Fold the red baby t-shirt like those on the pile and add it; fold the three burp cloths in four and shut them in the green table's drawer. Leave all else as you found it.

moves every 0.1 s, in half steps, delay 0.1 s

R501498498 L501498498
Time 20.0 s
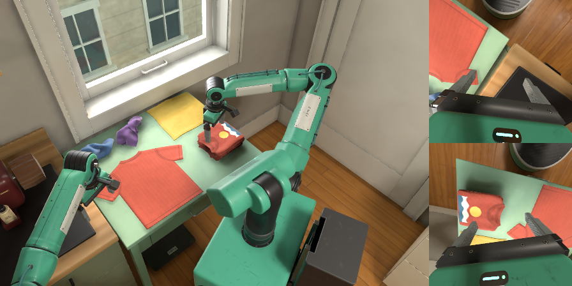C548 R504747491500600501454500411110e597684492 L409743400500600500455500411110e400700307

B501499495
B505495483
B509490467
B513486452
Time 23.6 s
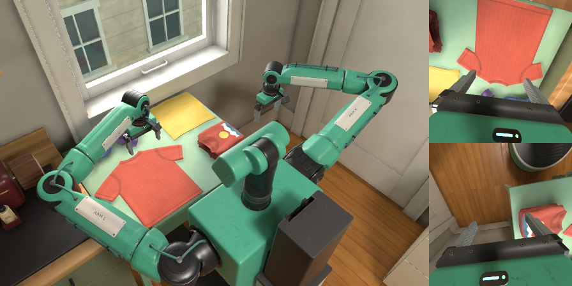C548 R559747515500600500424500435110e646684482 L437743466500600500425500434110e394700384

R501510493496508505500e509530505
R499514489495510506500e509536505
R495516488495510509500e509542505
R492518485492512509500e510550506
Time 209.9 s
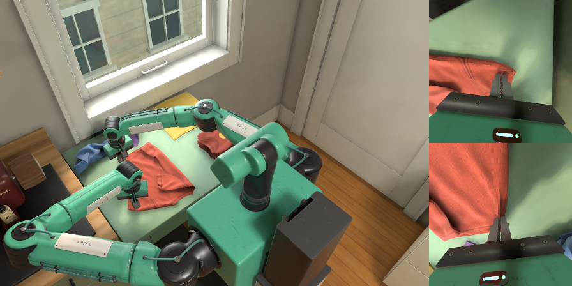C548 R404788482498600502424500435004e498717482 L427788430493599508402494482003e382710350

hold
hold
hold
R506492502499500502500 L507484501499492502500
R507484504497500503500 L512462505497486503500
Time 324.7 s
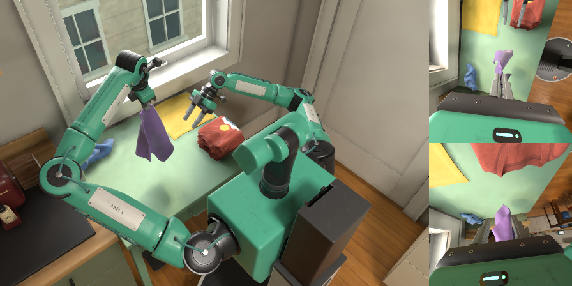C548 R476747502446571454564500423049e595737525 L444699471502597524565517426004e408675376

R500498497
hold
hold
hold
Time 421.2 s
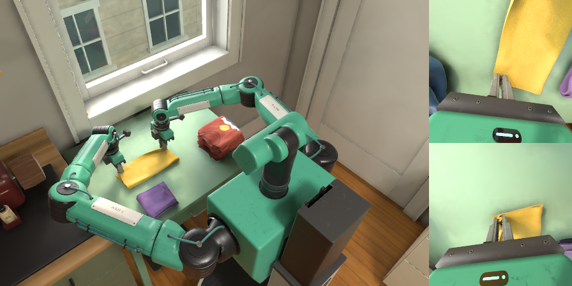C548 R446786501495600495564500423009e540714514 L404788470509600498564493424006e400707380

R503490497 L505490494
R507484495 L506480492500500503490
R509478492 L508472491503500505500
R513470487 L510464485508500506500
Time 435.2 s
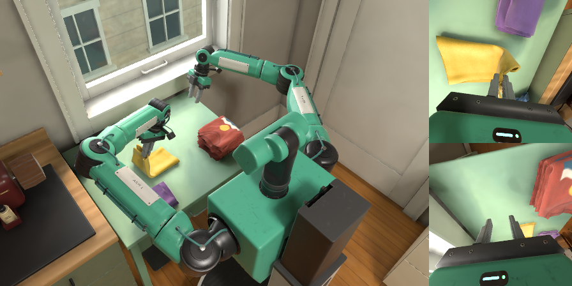C548 R479756550474594477565499424039e579709526 L433767474468591473433458439009e418689405

R530486538497500503500e506494499 L543516536482500521500
R519490521e497494500 L540526533482500521500
R506494505 L535530529483500520500
L528532523486500517500
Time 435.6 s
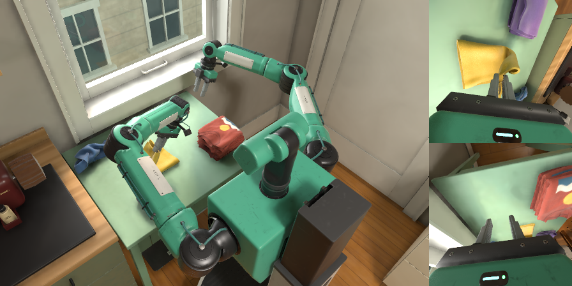C548 R485753558471593475565500424039e582708526 L443772484453578459443437447009e434694423

L522530521489500517500
L520530517489502517500
L520528514488502514500
L515528510491500511500
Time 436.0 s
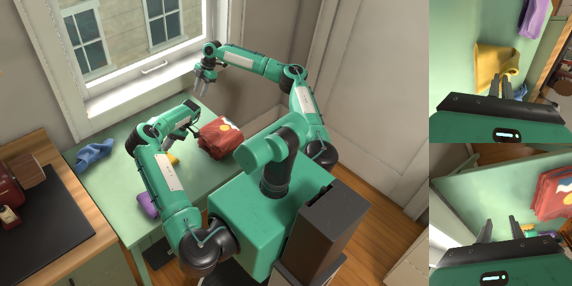C548 R485754558471593476565500424039e582708526 L448779488443567452451426454007e447702433

L508526506492500509500
L503516503
L501504498
hold
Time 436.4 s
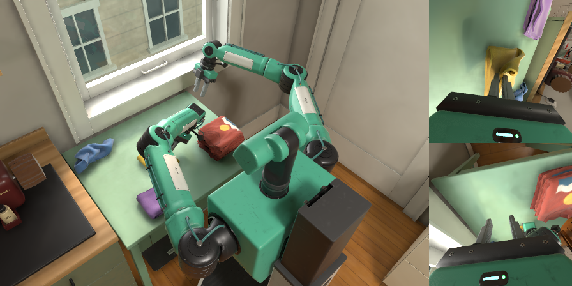C548 R485754558471593476565500424039e582708526 L449783490440562449455421458007e454709438

hold
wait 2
L500500497
R498498496 L498500496
hold
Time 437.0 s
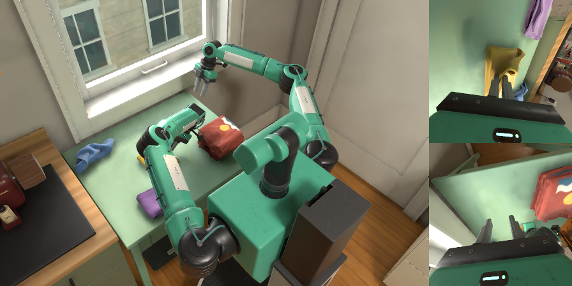C548 R485754558471593476565500424039e582708526 L450783490440562449455422458007e454709438

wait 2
L501500496
L504502493500500500504
L501500493
R500496497 L498496493500500500509
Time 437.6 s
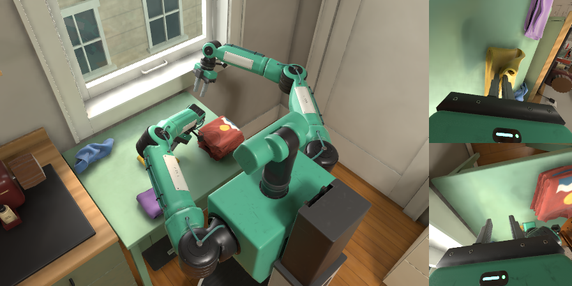C548 R485754558471593476565500424039e582708526 L450784490440562449455422458010e454709438

L497492495
L499492494
L509494502503500497500
L522496511506500492500
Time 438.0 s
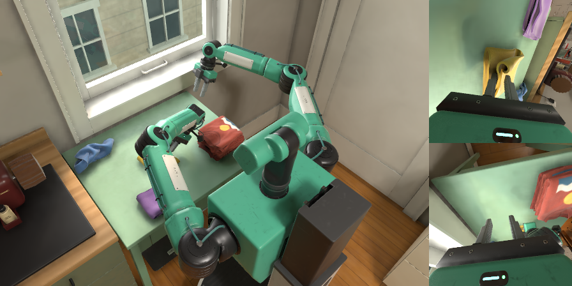C548 R485754558471593476565500424039e582708526 L449783489440562449455421458019e453708437

L527496515511500491500
L524496512513500487500
L519494511513500485500
L515492510514500483500
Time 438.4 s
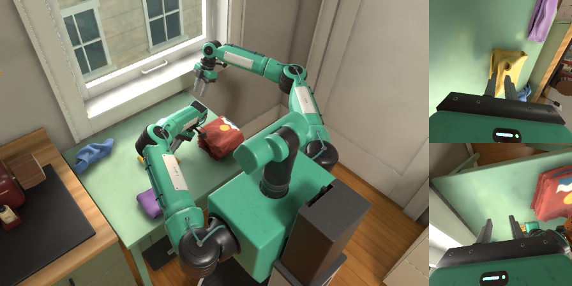C548 R485754558471593476565500424039e582708526 L454783492445569454450428453019e453707437

L514484509515500482500
L513476506517500480500
L509470505519500477500
L504466501521500475508
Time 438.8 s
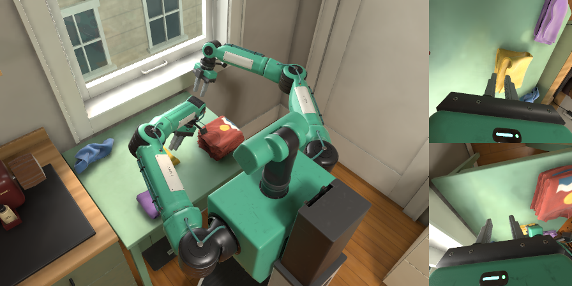C548 R485754558471593476565500424039e582708526 L458780495455581462440441445019e448703434

L498468496521500475500
L492472491521500475510
L483476483519498477500
L476478475519498477507e434486442
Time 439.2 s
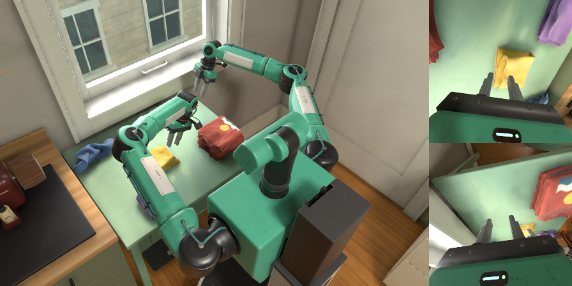C548 R485754558471593476565500424039e582708526 L458773495471592476431462438033e436698425

L469478469521500475500
L466480466518500479500
L478488476512500486500
hold
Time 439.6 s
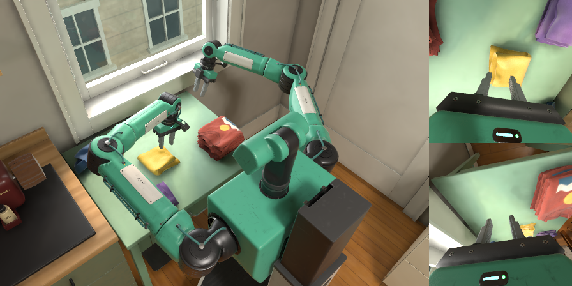C548 R485753558471593476565500424039e582708526 L451769489487599490427483434040e420695411

hold
hold
L492510475504500495513
L483520455509500489526
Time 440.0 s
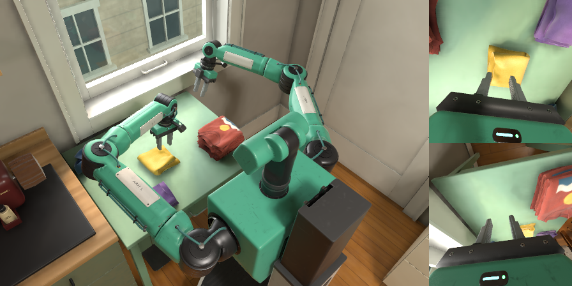C548 R485754558471593476565500424039e582708526 L451768488489599491427486433040e419695409

L482526453510500488500
L489530467508500491500
L498538480505500494500
L503544490504500495500
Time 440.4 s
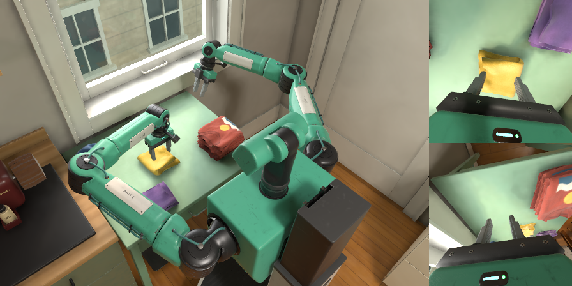C548 R484753558471593476565500424039e582708526 L447774480497600498426496433066e410699398

L502542494504500495500
L501538496
L501530496
L503520497
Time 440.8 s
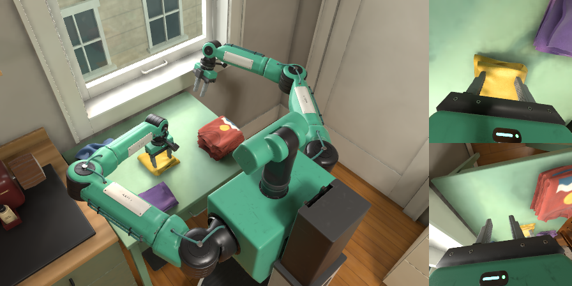C548 R485754558471593476565500424039e582708526 L448783478500600500426500433066e408705397

L503512497
L503510497
L503508497500500500503
L504506495498500499503
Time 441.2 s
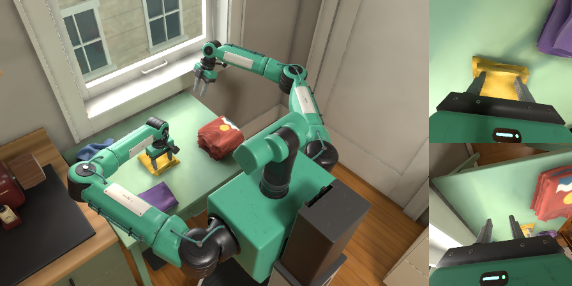C548 R485753558471593476565500424039e582708526 L448786478500600500426500433066e408707397

L514506496
L528506495500502500500
L548506493500504500500e512496517
L560506490500504500500
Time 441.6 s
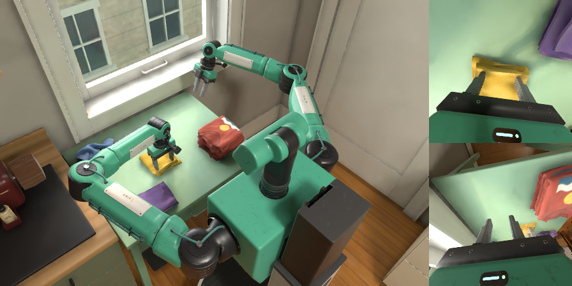C548 R485754558471593476565500424039e582708526 L451786478500600500426500433068e409707398

R501498498 L564506489498504499500
L568506484498504499500
L565506479
L563506472
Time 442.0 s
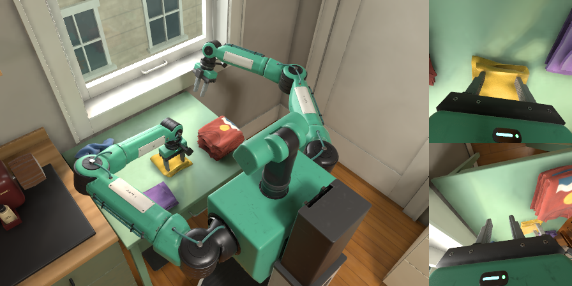C548 R485754558471593476565500424039e582708526 L464786476499600500424500435068e412705403

L564506464
L569506458
L568508455
L564508454
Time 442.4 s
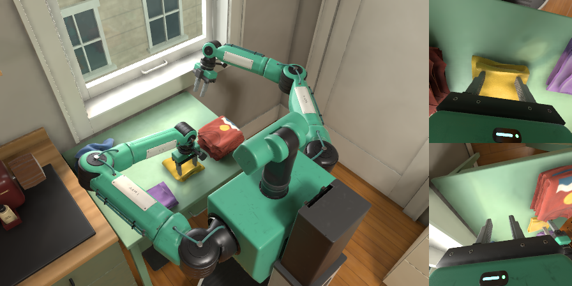C548 R485754558471593476565500424039e582708526 L477786470500600500424500435068e415704406

L559506458
L552508463e517496520
L538508470e510502513
L526506478e509504511
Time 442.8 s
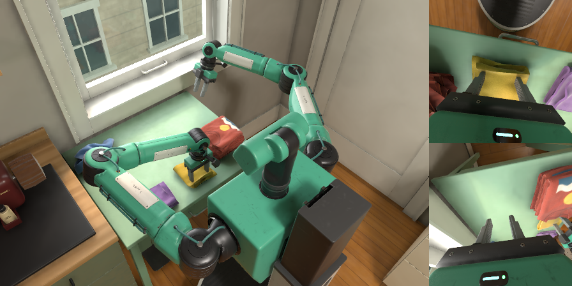C548 R485754558471593476565500424039e582708526 L489786463500600500424500435068e418703410

L514508486e503508505
L504506493
L499498494
L498490496
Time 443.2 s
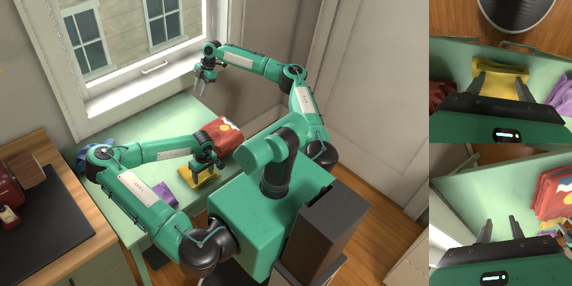C548 R485753558471593476565500424039e582708526 L492786460500600500424500435068e418703411

L495472496500500500500
L491452498500500500497
L490436499
L489432501500500500503
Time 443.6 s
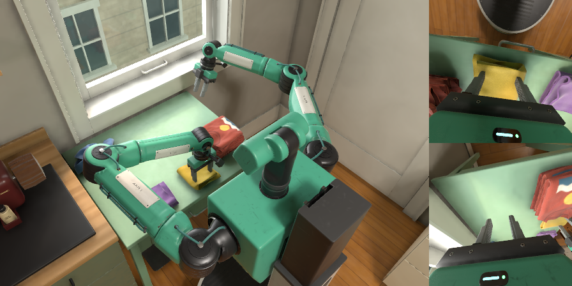C548 R485754558471593476565500424039e582708526 L491780460500600500424500435066e418700409

L493454499
L497482497
hold
hold
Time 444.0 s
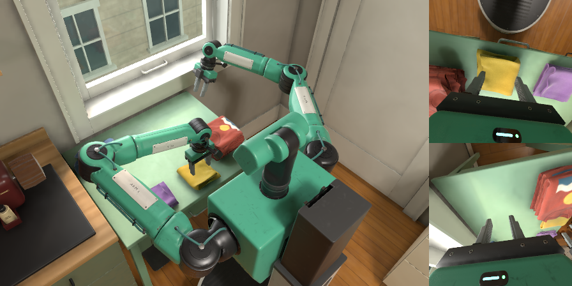C548 R485754558471593476565500424039e582708526 L490771461500600500424500435069e417695406

L500500497
hold
hold
L462494515502492501495
L423486530505482504490
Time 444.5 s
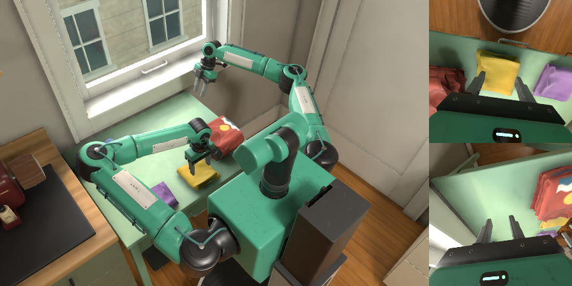C548 R485754558471593476565500424039e582708526 L489771461500600500424500435069e417695406

L407484534507476504500e474492460
L411486532507476504496e477490462
L413484532507478504500
L416484532507478504495
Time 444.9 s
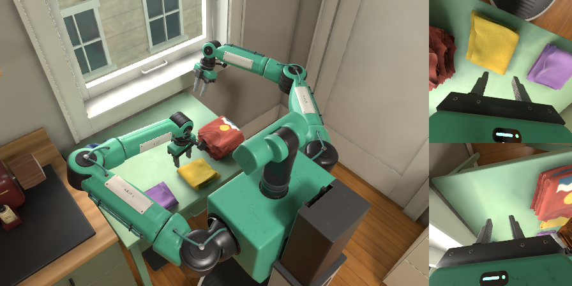C548 R485754558471593476565500424039e582708526 L469768469497600504436501423055e412694398

R498498496 L416486532507476504500
R492498494 L416488532507476504495
R486500491500500503500 L418488530509478505500
R482500487501502506500 L419488529509478505496
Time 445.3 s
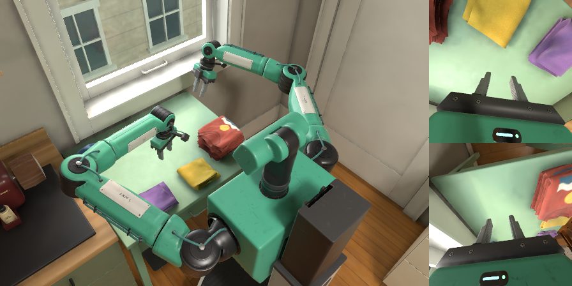C548 R484754558471593476565500424039e582708526 L451765476493599509451504413045e408694393

R477502484501502506500 L420488527510476503500e493500486
R471502481501500506500 L421490526509476502500e495500491
R463504479499500507500 L421490526507478504500
R456504474499502510500 L421492526510478503496
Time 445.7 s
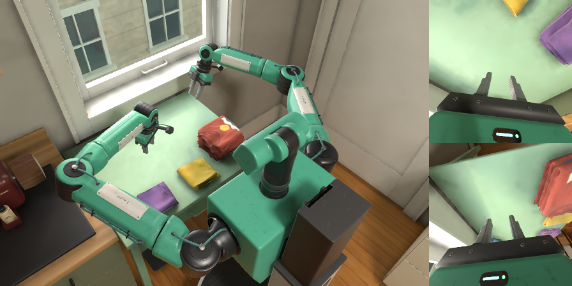C548 R478755555467591476564503423039e580709526 L433763482489599513466509406041e406694389

R452504473501502511500 L425492524512476505500
R448504469501502511500 L425490524513476503500
R442506467501502511500e464510496 L427490525512476502500
R440508466500502513500e464510496 L428492524512476502497
